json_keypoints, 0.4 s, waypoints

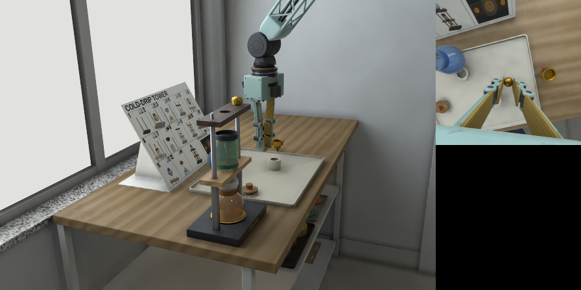R 954 -235 77, 0 0 -100, -37 -93 0, 27. Camera 482 1164 546, 40 -86 -31, -91 -41 -3
{"arm": {"points": [954.2, -235.6, 196.6, 963.0, -213.7, 76.6, 945.7, -257.2, 76.5]}}

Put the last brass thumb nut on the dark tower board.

{"arm": {"points": [960.3, -118.2, 288.7, 959.6, -107.9, 168.7, 961.6, -128.2, 168.7]}}
